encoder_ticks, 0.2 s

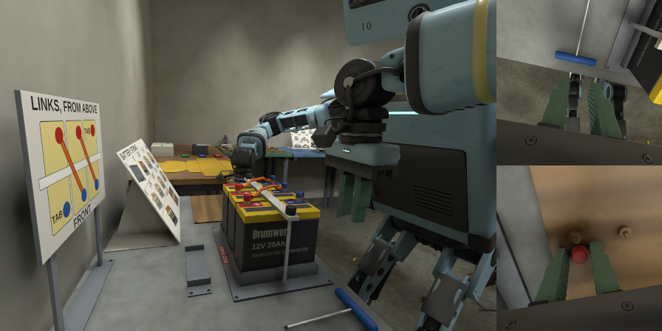R joints 92 74 -92 115 71 -69 49, 394 -384 15, 0 0 -100, -6 -100 0, 25. L joints 131 32 -101 116 101 -82 73, 416 105 208, -5 0 -100, -16 -99 1, 22. Torso joints 392. Base. Camera 751 364 352, -44 -88 -19, -90 44 5
3094,2890,998,3359,2856,1264,2600,25,3535,2414,898,3373,3194,1119,2878,22,392,0,0,2048

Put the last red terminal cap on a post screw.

3094,2890,998,3359,2856,1264,2600,0,3535,2414,898,3373,3194,1119,2878,22,392,0,0,2048
